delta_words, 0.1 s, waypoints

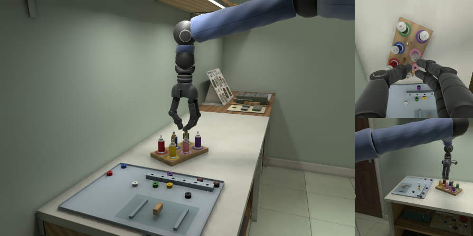R 25 306 1027, -2 100 1, 87 2 -49, 7, tips 0 -16 176, 15 15 178, -15 14 178. Base. Camera 450, 0 26 97, 100 1 0

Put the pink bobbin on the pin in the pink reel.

R right 5 down 10 away 11 tipaway 0 close 7t500504498i500496499m500496499 B500501500
